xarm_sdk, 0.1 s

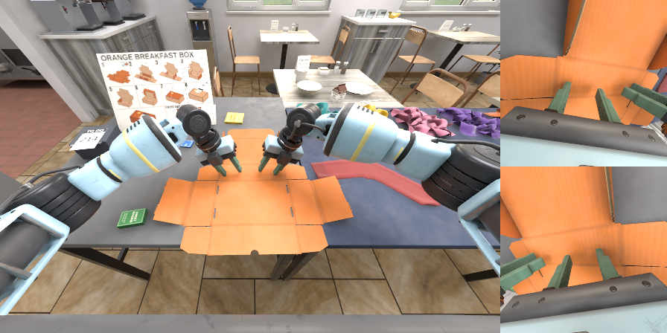R 583 -62 26, 0 35 -94, 2 -94 -35, 46. L 578 64 27, 0 -38 -93, 1 -93 38, 47. Base. Head 0 48. Camera 210 0 454, 67 0 -74, 0 -100 0
right.set_servo_cartesian([583.3, -62.4, 25.6, -159.4, -0.6, 1.0])
right.set_gripper_position(353)
left.set_servo_cartesian([578.2, 64.1, 26.6, 157.8, -0.1, 0.4])
left.set_gripper_position(363)
base.move(0.0, 0.0, 0.0)
head.move(0.0, 48.0)

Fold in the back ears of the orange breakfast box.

right.set_servo_cartesian([582.4, -74.1, 37.7, -160.9, -0.1, 1.0])
right.set_gripper_position(508)
left.set_servo_cartesian([578.2, 72.7, 38.7, 159.8, -0.1, 0.4])
left.set_gripper_position(510)
base.move(0.0, -0.1, 0.0)
head.move(0.2, 47.9)
